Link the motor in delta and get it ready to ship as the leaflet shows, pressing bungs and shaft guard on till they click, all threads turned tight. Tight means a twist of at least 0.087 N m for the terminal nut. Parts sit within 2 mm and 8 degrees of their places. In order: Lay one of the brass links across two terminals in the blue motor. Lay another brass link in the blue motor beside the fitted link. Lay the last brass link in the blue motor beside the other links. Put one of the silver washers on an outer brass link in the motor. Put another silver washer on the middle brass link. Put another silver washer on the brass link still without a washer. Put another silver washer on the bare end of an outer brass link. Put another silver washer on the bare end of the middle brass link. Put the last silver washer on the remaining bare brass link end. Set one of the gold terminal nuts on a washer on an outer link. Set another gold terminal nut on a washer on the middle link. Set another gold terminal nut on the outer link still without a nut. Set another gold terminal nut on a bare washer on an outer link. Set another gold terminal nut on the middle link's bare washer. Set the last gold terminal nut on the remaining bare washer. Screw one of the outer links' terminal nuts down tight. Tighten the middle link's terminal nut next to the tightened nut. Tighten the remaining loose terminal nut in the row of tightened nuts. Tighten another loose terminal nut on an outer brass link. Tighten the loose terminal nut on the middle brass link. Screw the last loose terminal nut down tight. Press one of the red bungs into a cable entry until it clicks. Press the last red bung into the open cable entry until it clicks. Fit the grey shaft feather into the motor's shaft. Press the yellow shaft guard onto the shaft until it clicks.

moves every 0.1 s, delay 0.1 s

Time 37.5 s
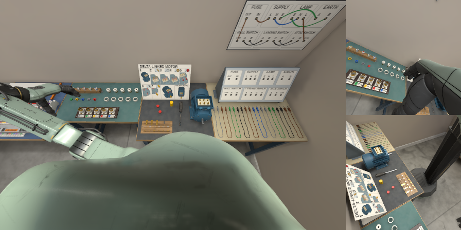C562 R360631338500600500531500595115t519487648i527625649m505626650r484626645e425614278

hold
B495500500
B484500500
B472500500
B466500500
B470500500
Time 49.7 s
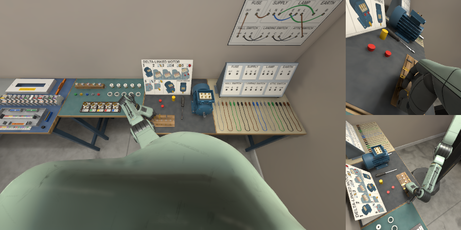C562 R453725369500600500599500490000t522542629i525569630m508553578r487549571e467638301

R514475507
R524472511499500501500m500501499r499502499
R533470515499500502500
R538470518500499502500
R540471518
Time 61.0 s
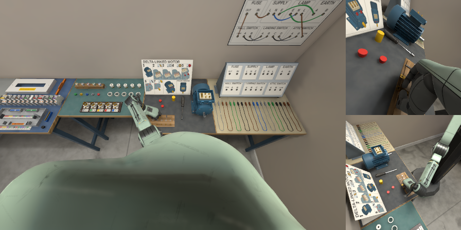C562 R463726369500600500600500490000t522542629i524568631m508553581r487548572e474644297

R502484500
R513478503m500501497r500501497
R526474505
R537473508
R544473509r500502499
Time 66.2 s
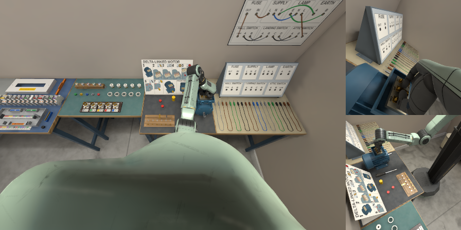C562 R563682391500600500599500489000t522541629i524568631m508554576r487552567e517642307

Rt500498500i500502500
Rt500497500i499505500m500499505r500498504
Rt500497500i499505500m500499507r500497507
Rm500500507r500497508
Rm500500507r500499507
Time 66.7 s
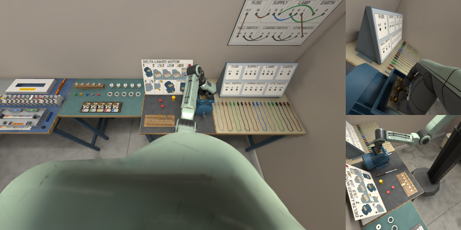C562 R563682391500600500599500489006t522538629i524574631m508552581r487549573e517642307

Rm500500507r500500505
Rm500499504
Rm500500503r500500502
hold
hold
R499492500
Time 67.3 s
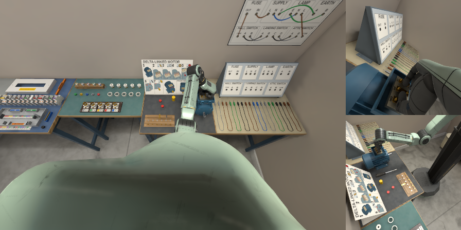C562 R563682391500600500599500489007t522538629i524575631m508552589r487549580e517642307

R496484503501500500500
R485483514504499500500
R472487524507497500500
R463491529508496500500
R460494529508497500500
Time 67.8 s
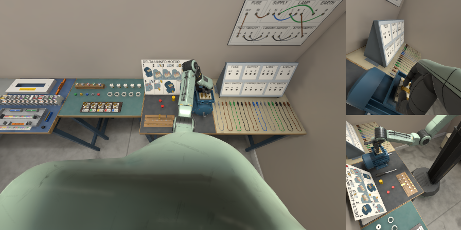C562 R555675399500600507600501492007t522538629i524575631m508552589r487549580e514640310

R457500524506498501500
R455506517505498501500
R454513508503498502500
R454518500
R455522494500500502500
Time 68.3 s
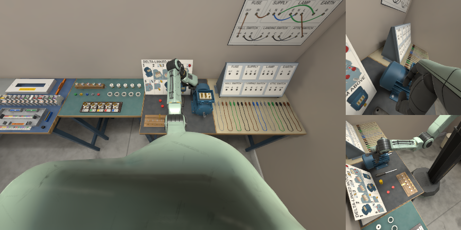C562 R530678408498599516600503496007t522538629i524575631m508552589r487549580e504638312

R457524490498500502500
R459526485497500502500
R461527482497501502500
R463527479496501502500
R464526477496501501500
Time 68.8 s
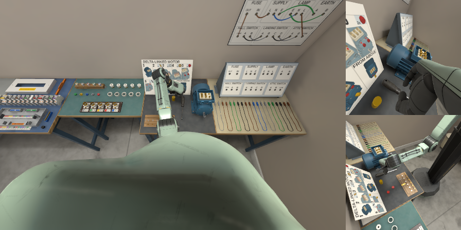C562 R507693401495599512600505495007t522538629i524575631m508552589r487549580e495642307

R465526475496501500500
R466527473496501500500
R466526472496501500500
R467525470496501499500
R468524470496501499500
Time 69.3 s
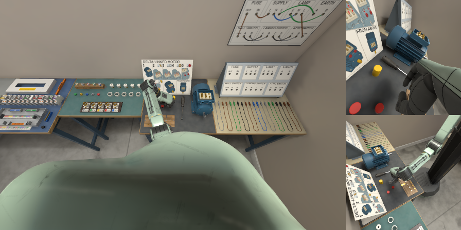C562 R488707386496600505600504493007t522538629i524575631m508552589r487549580e487646300

R468524469497501498500
R470522470497501498500
R474519474
R485517484499500500500
R496515493499500500500
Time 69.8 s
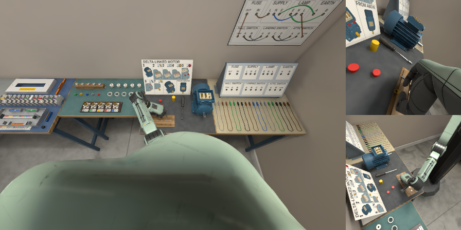C562 R472719370500600501600500491007t522538629i524575631m508552589r487549580e481648293

R501508499
R501502500
hold
hold
R503504500
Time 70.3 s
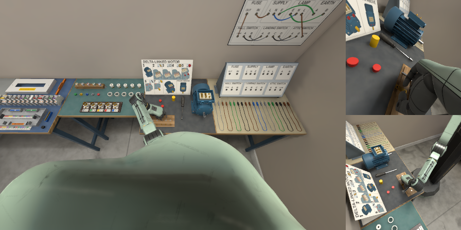C562 R472722369500600500600500491007t522538629i524575631m508552589r487549580e480648293

R506508500
R506508500
R503506500
R501504499
hold
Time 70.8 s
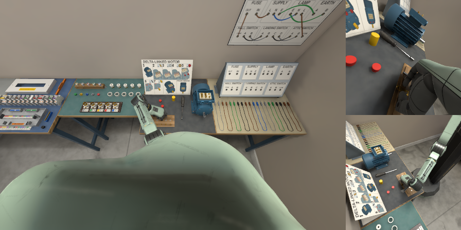C562 R474726369500600500600500491007t522538629i524575631m508552589r487549580e481648293

R500500500
hold
Rt500502500i500498500
Rt500505500i501495500
hold
Ri501495500
Rt500503500i500495500
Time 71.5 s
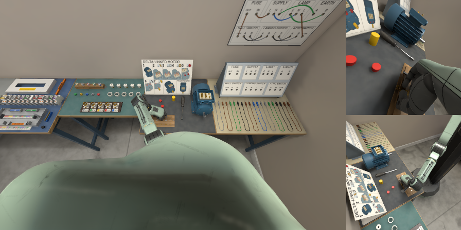C562 R474726369500600500600500491000t522542629i525570630m508552590r487549580e481648293

Rt500499500i500498500
Rt500501499i500499499m500500499
Rt501503497i501497497m500500497r500500497
Rt501505497i501496497m500499496r500500496
Rm500500496
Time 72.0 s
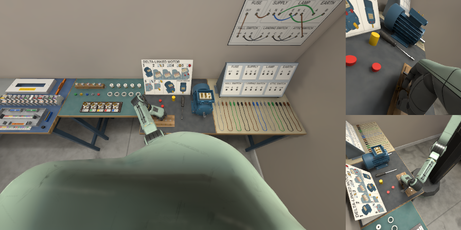C562 R474726369500600500600500491000t522541629i525568630m508552588r487549578e481648293

Rt501506497i501495498m500500496r500500497
Rm500500496r500500497
Rm500500496r500500497
R500499500m500500496r500501497
R500492500m500500496r500501497
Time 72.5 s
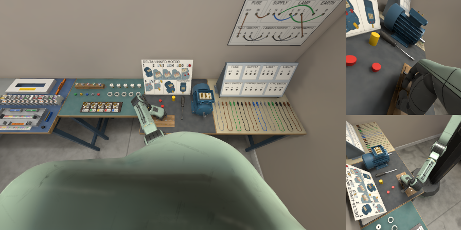C562 R474726369500600500600500491000t522542629i525568630m508552581r487549573e481648293

R502484502
R510478511501500501500m500501497r500501497
R518474521502499501500
R525473529502499502500
R530474534503499502500m500501499r500501498
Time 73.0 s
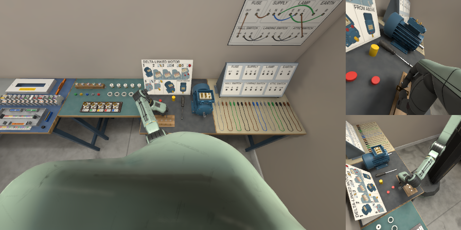C562 R479715376498600502600502492000t522542629i525568630m508553576r487550569e483649294

R534474534503499502500
R534473532504499502500
R535472531505498501500
R536472529504498500500
R537471527504499500500
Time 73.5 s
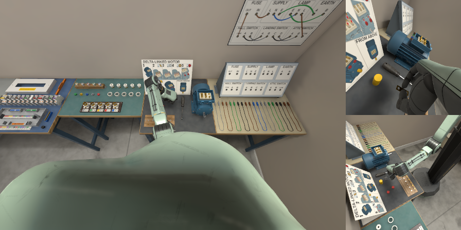C562 R498700394494599508600506495000t522542629i525568630m508554576r487551567e490645302

R539472524504499499500
R541472521504499499500
R542473517504499499500
R545474513503499498500
R547476509
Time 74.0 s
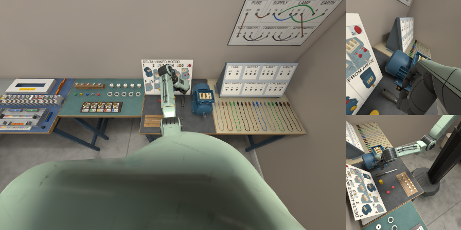C562 R520685406495599515600506497000t522542629i525568630m508554576r487551567e499641309

R549479503500501498500
R550482498499501497500
R550486490497501497500
R549490484496502498500
R547496477494503499500
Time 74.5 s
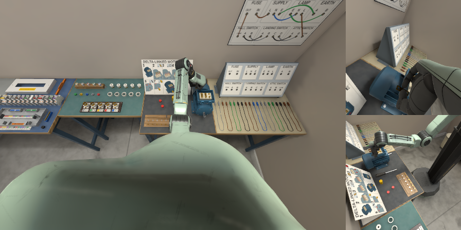C562 R548675405499599512600502496000t522542629i525568630m508554576r487551567e510639312

R545500473493503499500
R540502474494503499500
R532505477494502499500
R518510486496501499500
R506512495
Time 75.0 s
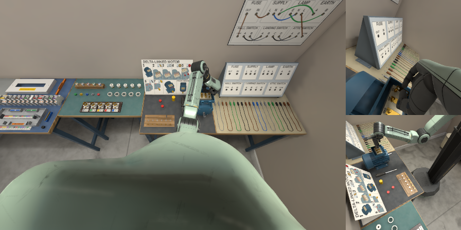C562 R569676391500600501600500492000t522542628i525568630m508554576r487551567e519640308

R500509499
hold
hold
hold
R500501501500501500500
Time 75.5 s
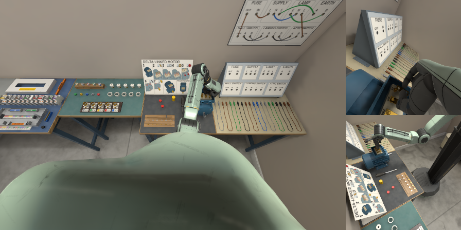C562 R570679391500600500600500491000t522542629i525568630m508554576r487551567e520641307

R501502501500502500500
R500502501
R500502500
R500502500
hold
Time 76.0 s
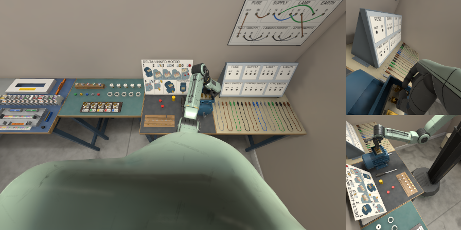C562 R570680391500600500599500490000t522542629i525568630m508554576r487551567e520641308

hold
hold
R500501499
hold
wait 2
R500502501
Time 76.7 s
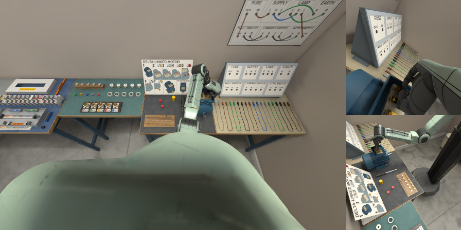C562 R570680391500600500599500490000t522542629i525568630m508554576r487551567e520641307

R500504501
R500504500
R500503500
R500502500
hold
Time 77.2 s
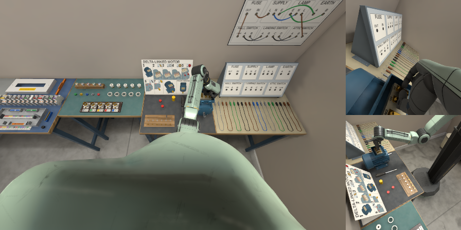C562 R570682391500600500599500490000t522542628i525568630m508554576r487551567e520641307

hold
hold
Rt500503499i500497499
Rt499500500i500499500
Rt500499500i500501500
hold
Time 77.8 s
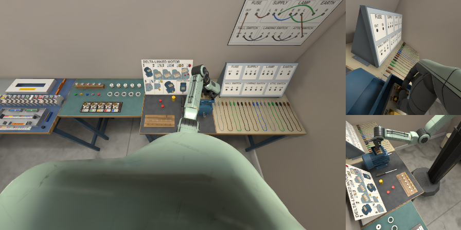C562 R570682391500600500599500490001t522541629i525568631m508554576r487551567e520641307

Rt501498500i500502500
Rt500496500i499506500m500499506r500498505
Rt500498500i499505500m500499507r500498506
Rm500500507r500499506
Rm500500507r500499507
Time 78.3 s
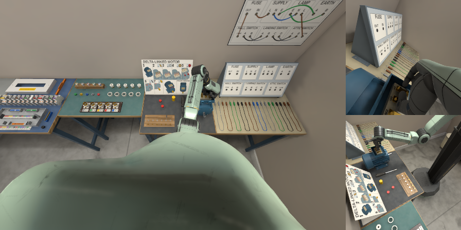C562 R570682391500600500599500490006t522538629i524574631m508553582r487549572e520641307

Rm500500506r500499506
Rm500499505r500499505
hold
hold
R498491500
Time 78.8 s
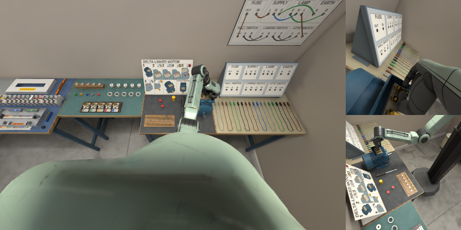C562 R570682391500600500599500490006t522538629i524574631m508552589r487548579e520641307

R495483500499498501500
R488483500497492503500
R481489499494486505500
R477493499493484506500
R475493500494483506500
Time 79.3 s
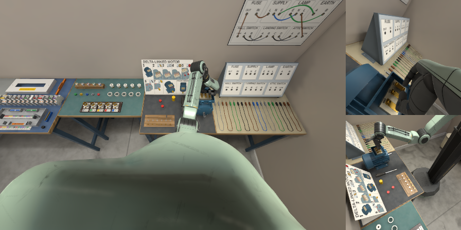C562 R564675391495600494600505504006t522538629i524574631m508552589r487548579e519641308

R475493500494483506500
R476494500494483506500
R476496500494483506500
R476497499494483506500
R475499499494483506500
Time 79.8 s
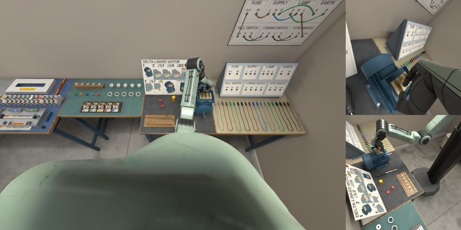C562 R550672390489597480592517535006t522538629i524574631m508552589r487548579e516642308

R475500499495483506500
R476502498495483506500
R476503497495483506500
R476505496495482506500
R476507496496482506500
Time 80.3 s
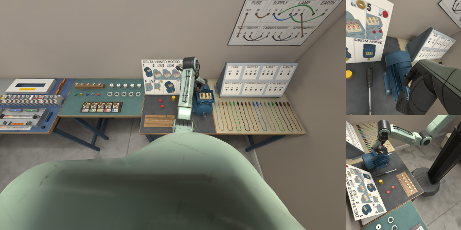C562 R536673388488593466573531560006t522538629i524574631m508552589r487548579e514642307

R476509496497483506500
R477510495497482505500
R477511495497482505500
R477511495497482506500
R477512494497483506500
